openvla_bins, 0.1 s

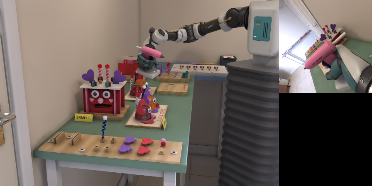R 59 -134 1430, 46 58 -67, -88 24 -40, 8, tips -11 12 119, 20 33 102, 5 37 103, -8 23 74, -19 35 98. Base. Camera 434, 0 -96 -27

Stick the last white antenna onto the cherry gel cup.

112 124 141 152 125 140 22 128 128 128 128 128 128 128 128 128 128 128 128 128 128 128 128 128 128
